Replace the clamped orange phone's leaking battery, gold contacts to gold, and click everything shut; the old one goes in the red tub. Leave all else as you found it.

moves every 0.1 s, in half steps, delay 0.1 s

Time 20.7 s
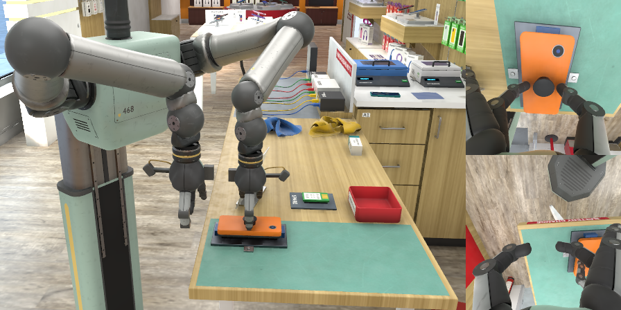C522 R482632488500600500506500600036t500472629i523600631m500526630r477600631e427531448 L518649522500600500494500400041t500530645i523397629m500472646r477397629e547540578

Lt500495500m500505500
L499502504500498500500t500494500m500505500
Lt500494500m500505500
Lt500494500m500505500
Lt500497500m500505500
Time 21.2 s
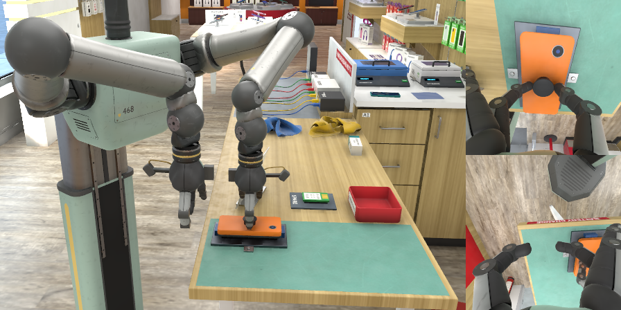C522 R482632488500600500506500600036t500472629i523600631m500526630r477600631e427531448 L518649521500600500495500400033t500526646i523397629m500476647r477397629e547540579

Lt500483494i500503503m500525491r500503503
Lt500467484i500506505m500546473r500506505
Lt500456472i500506505m500556454r500506505
L499500504t500458473i500506505m500555455r500506505
L498496506t500457474i500506505m500556455r500506505
R499498504 L498492506t500458474i500506505r500506505
